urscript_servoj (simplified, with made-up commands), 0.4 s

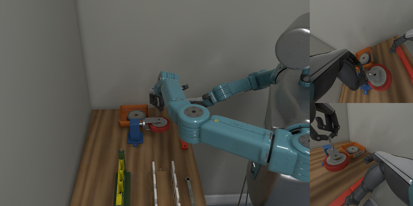R joints 28 56 -45 133 13 -75 116, 458 -215 971, 36 48 -80, 77 -64 -4, 96, tips 16 -20 118, 21 114 119, 4 115 121. L joints 92 -7 -88 57 71 -56 27, 566 -141 1048, 0 0 -100, -75 66 0, 2, tips 18 -34 106, 18 -58 107, 7 -45 63. Torso joints 358. Base. Camera 245 847 1745, 27 -80 -54, -95 -32 0
right: servoj([0.4927, 0.9826, -0.7938, 2.3288, 0.2327, -1.3085, 2.0182])
right: rq_move(0)
right: set_thumb([0.016, -0.020, 0.118])
right: set_index([0.021, 0.114, 0.119])
right: set_middle([0.004, 0.115, 0.121])
left: servoj([1.6118, -0.1191, -1.5413, 0.9926, 1.2333, -0.9830, 0.4719])
left: rq_move(249)
left: set_thumb([0.018, -0.034, 0.106])
left: set_index([0.018, -0.058, 0.107])
left: set_middle([0.007, -0.045, 0.063])
set_torso([0.358])
set_base([0.000, 0.000, 0.0000])

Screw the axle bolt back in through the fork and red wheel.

right: servoj([0.4936, 0.9827, -0.7937, 2.3266, 0.2344, -1.3070, 2.0161])
right: rq_move(1)
right: set_thumb([0.016, -0.021, 0.118])
right: set_index([0.021, 0.115, 0.119])
left: servoj([1.5951, -0.1308, -1.5481, 0.9958, 1.2208, -0.9743, 0.4834])
left: rq_move(255)
left: set_thumb([0.019, -0.038, 0.104])
left: set_index([0.019, -0.052, 0.105])
set_base([0.000, 0.000, -0.0003])
